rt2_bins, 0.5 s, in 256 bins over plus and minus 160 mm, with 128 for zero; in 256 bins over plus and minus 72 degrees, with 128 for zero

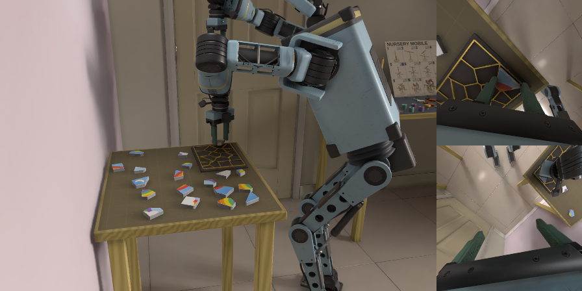R 528 -39 369, 0 0 -100, 0 100 0, 110. L 425 176 40, 0 0 -100, -40 -92 0, 50. Base. Camera -124 1465 542, 37 -86 -35, -92 -39 -1

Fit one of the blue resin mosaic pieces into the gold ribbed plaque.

0 128 128 128 128 128 128 0 127 128 118 128 128 128 149 128 128 128
